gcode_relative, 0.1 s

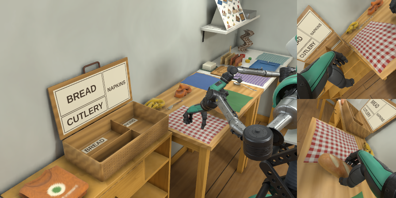R 525 -140 876, 1 1 -100, 51 86 2, 48, tips 15 11 124, 21 74 125, 4 75 125, -12 73 121, -28 71 110. L 445 260 953, 0 0 -100, -99 17 0, 59, tips 15 -10 124, 21 -84 126, 4 -84 125, -12 -85 122, -27 -87 109. Base. Camera -87 1342 1712, 54 -70 -46, -80 -61 0

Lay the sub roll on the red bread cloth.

T1 G91 G1 X1.7 Y13.9 Z1.7 A0.5 B-0.1 C-3.8 S33.0
T2 G91 G1 X0.0 Y0.0 Z0.0 A0.0 B0.0 C0.0 S59.5
